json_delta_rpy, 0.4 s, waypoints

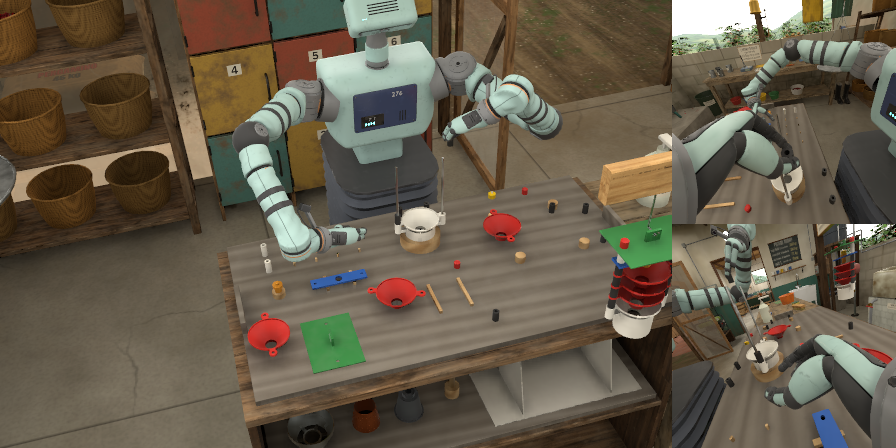R 454 -194 150, -76 44 -47, 50 87 0, 15, tips 13 20 104, 13 59 105, 5 36 62. L 381 87 320, -57 -17 -81, -29 96 0, 2, tips 13 -29 104, 13 -50 105, 5 -37 56. Base. Camera 1873 -493 1306, -78 14 -62, 24 97 -8

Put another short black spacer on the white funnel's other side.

{"right": {"position": {"x": 0.3, "y": -0.8, "z": -0.1}, "thumb": {"thumb_x": 0.1, "thumb_y": -0.2, "thumb_z": 0.0}, "index": {"index_x": 0.0, "index_y": -0.1, "index_z": 0.0}, "middle": {"middle_x": 0.0, "middle_y": 0.1, "middle_z": 0.2}}, "left": {"position": {"x": 25.3, "y": -28.2, "z": -9.0}, "rotation": {"roll": -0.2, "pitch": -0.3, "yaw": -2.3}, "grip": 0.00, "thumb": {"thumb_x": 0.8, "thumb_y": -5.5, "thumb_z": -1.6}, "index": {"index_x": 0.4, "index_y": 5.4, "index_z": -1.7}, "middle": {"middle_x": -0.1, "middle_y": 0.0, "middle_z": 0.7}}}
